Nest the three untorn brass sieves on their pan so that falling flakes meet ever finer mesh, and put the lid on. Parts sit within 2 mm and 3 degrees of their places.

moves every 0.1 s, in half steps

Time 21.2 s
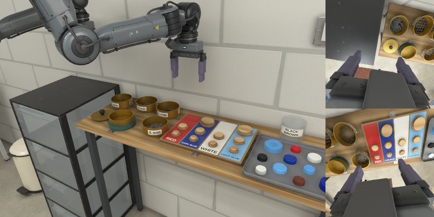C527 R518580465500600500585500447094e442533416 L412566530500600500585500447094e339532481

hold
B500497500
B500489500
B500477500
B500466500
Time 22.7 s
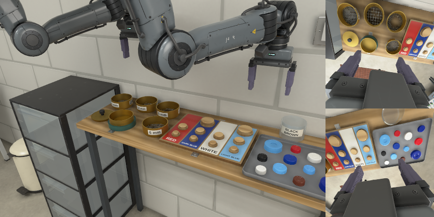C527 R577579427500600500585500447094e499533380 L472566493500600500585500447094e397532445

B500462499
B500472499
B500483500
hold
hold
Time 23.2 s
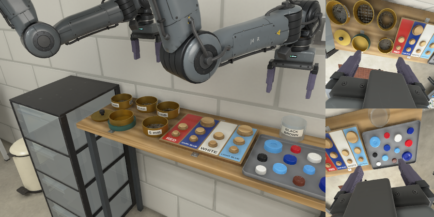C527 R586579422500600500585500447094e511533372 L481566487500600500585500447094e408532438

hold
hold
hold
hold
hold
R500506500 L500506500
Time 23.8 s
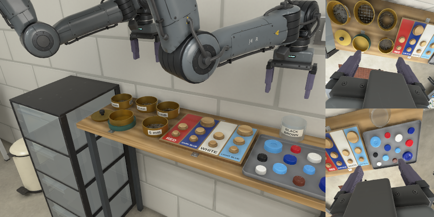C527 R586580422500600500585500447094e510533373 L481566487500600500585500447094e408532438

R500520500e500518500 L500520500e500518500
R500536500e500536500 L500536500e500536500
R499546498e500544500 L499546498e500544500
R500548500e500542500 L500548500e499542498
R500546500e500542500 L500546500e500542500
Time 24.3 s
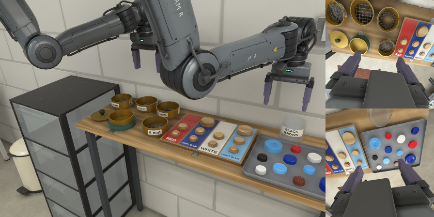C527 R586591422500600500585500447094e510541372 L481578487500600500585500447094e408541438

R500536500e500542500 L500536500e501542502
R500520500e501534502 L500520500e501534502
hold
hold
hold
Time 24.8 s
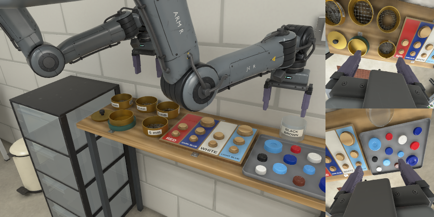C527 R586594422500600500585500447094e510548373 L481581487500600500585500447094e408547438

hold
hold
L485516517503506498460
L469534537505512497460
L454550554507516496460
L448560566509520496500
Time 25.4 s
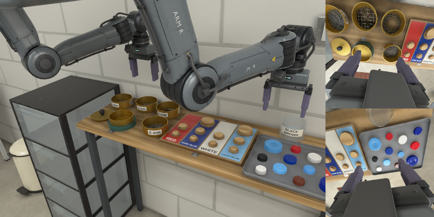C527 R586595422500600500585500447094e510548373 L476586493502600502581500442094e403548438

L443564569508522497460
L440566568506522498460
L441566567503522501460
L441566567499522503471
L443566566496522505500
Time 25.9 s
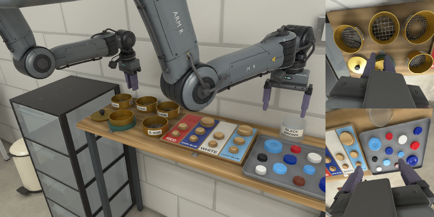C527 R586595422500600500585500447094e510548373 L459606513504600506566502425017e398549441

L444566561494520506500
L456556546493516504500
L469544533493512504500
L485524517497508502500
L496506505
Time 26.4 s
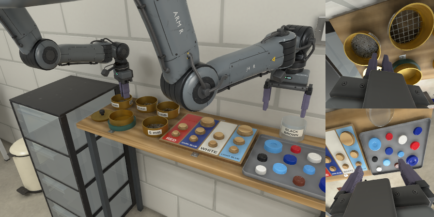C527 R586595422500600500585500447094e510548373 L448619524500600500555500416017e399546451

hold
hold
L500524500
L500546500
L499548498
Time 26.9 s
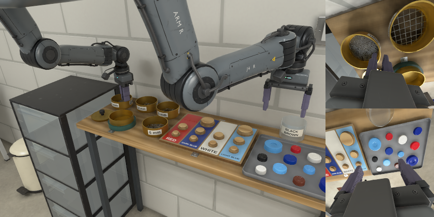C527 R586595422500600500585500447094e510548373 L448623524500600500555500416017e399545453

L500538500
L498524501
hold
hold
L501500497500500500483
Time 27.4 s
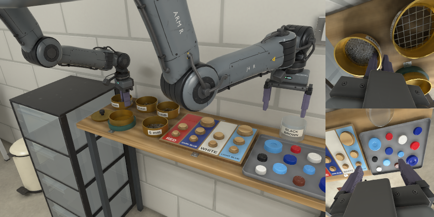C527 R586595422500600500585500447094e510548373 L448630524500600500554500416017e399544455

hold
hold
hold
hold
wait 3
L502478496
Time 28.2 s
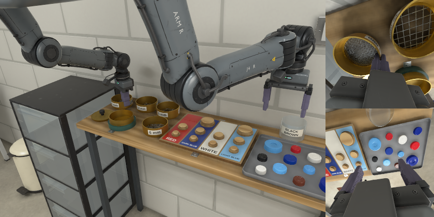C527 R586595422500600500585500447094e510548373 L448630524500600500555500416004e399545454

L503456486
L505448461
L507450431
L509458412
L512468406
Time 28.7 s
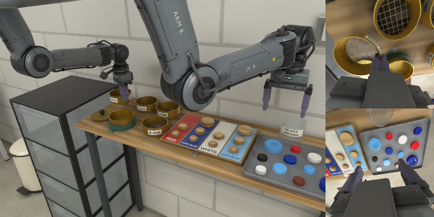C527 R586595422500600500585500447094e510548373 L450618513500600500555500416004e395549440

L512478406
L513482403
L511488404
L512494409
L509502427
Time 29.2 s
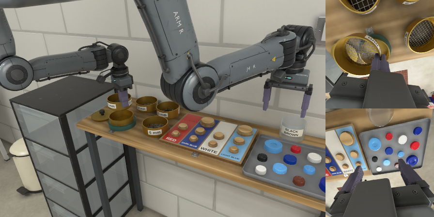C527 R586595422500600500585500447094e510548373 L453613484500600500555500416004e386552424

L506506451
L503506476
L502502492
hold
hold
hold
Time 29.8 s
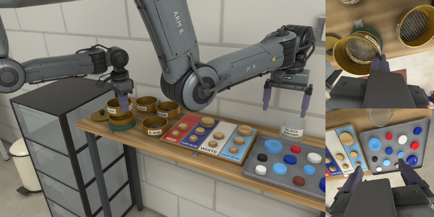C527 R586595422500600500585500447094e510548373 L454614477500600500554500416004e383552422

hold
L499500503
hold
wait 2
L500512500
L501526502
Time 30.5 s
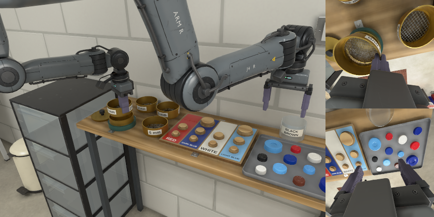C527 R586595422500600500585500447094e510548373 L454616477500600500554500416004e384552422

L500528500
L500522500
L500514500
L501508502
L501504502
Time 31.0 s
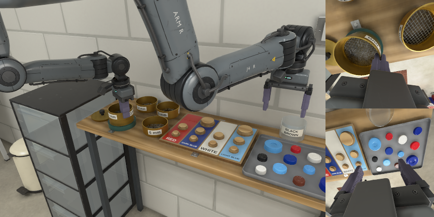C527 R586595422500600500585500447094e510548373 L455621477500600500555500416004e383552423

hold
hold
L500500500
hold
hold
hold
L500500500500500500513
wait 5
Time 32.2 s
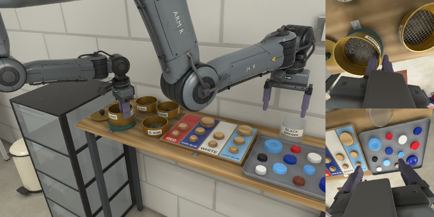C527 R586595422500600500585500447094e510548373 L455621477500600500555500416017e383552424

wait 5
L502500499
hold
hold
hold
L497484499
L498466501500498500500
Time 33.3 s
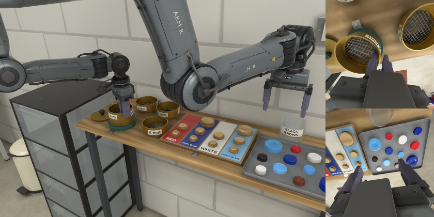C527 R586595422500600500585500447094e510548373 L454619477500600500555500416017e383552423

L504456499500492500500
L513458498500482500500
L537480497500472500500
L560504496500466500500
L572520496500464500500
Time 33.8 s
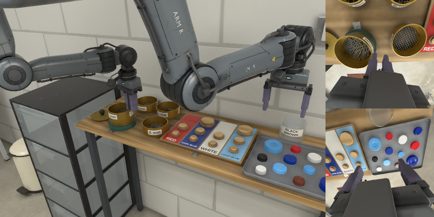C527 R586595422500600500585500447094e510548373 L464613477500600500572500431017e388552425

L567528496500466500500
R500500500 L548528497500470500500
L529524497500478500500
L512516500500488500500
L504506499
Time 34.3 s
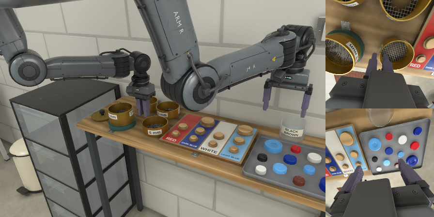C527 R586595422500600500585500447094e510548373 L473620476500600500585500447017e397551430

hold
hold
L500524500
L499546498
L499548498
L500538500
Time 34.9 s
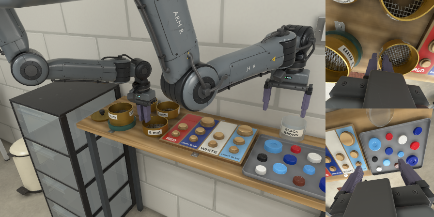C527 R586595422500600500585500447094e510548373 L474627476500600500585500447017e398550431

L498522501
L498508501
hold
L500500500500500500483
hold
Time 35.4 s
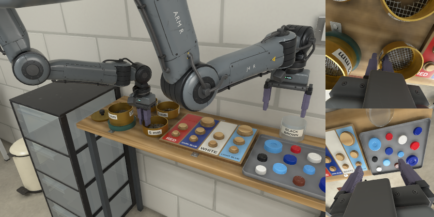C527 R586595422500600500585500447094e510548373 L473630476500600500585500447017e399550431

hold
hold
hold
hold
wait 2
L500474500
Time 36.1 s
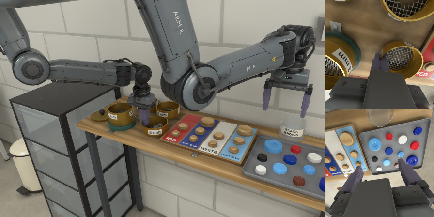C527 R586595422500600500585500447094e510548373 L474630476500600500585500447004e399550431

L498448501
L488424508
L471414514
L450418526
L432434535
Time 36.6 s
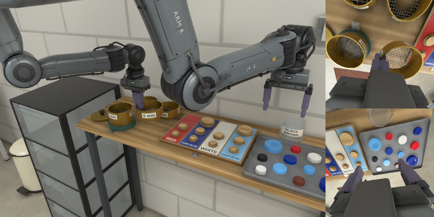C527 R586595422500600500585500447094e510548373 L467611479500600500585500447004e392551428

L419454541
L413470546
L409486548
L413498546
L430508536
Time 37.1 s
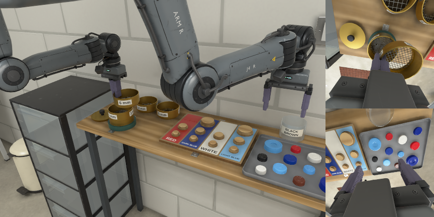C527 R586595422500600500585500447094e510548373 L444604491500600500585500447004e385552422

L452514525
L476512511
L492504503
hold
hold
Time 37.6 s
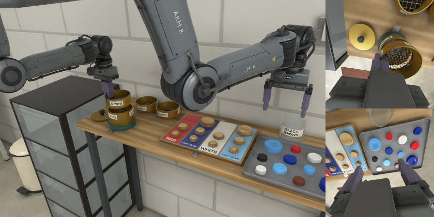C527 R586595422500600500585500447094e510548373 L437606494500600500585500447004e384552421

L503512501
L504526502
L503528501
L500522500
L499516498
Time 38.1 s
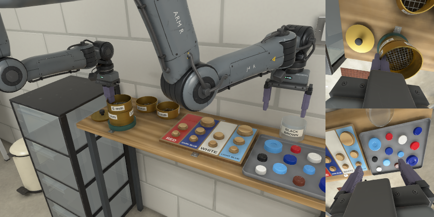C527 R586595422500600500585500447094e510548373 L437612494500600500585500447004e384552422

L500510500
hold
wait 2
L500500500500500500513
hold
hold
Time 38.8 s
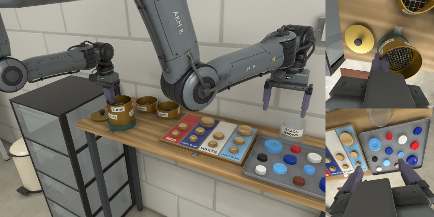C527 R586595422500600500585500447094e510548373 L437612494500600500585500447004e384552421

hold
hold
hold
hold
hold
L500478500
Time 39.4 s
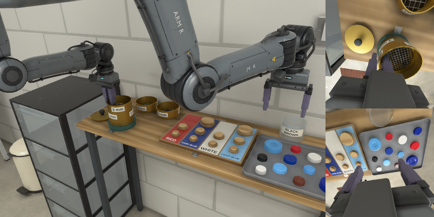C527 R586595422500600500585500447094e510548373 L437612494500600500585500447017e384552421

L504458502
L522458526500494500500
L541468552500488500500
L556480571500484500500
L561494575500480500500
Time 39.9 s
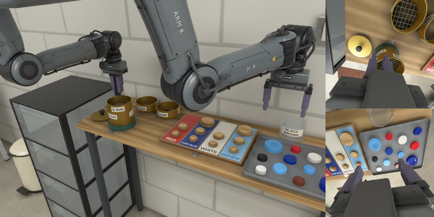C527 R586595422500600500585500447094e510548373 L447604506500600500590500456017e391551431

L562508576500478500500
L560522573500478500500
L552544564502478499500
L540560550502478499500
L523560528500482500500
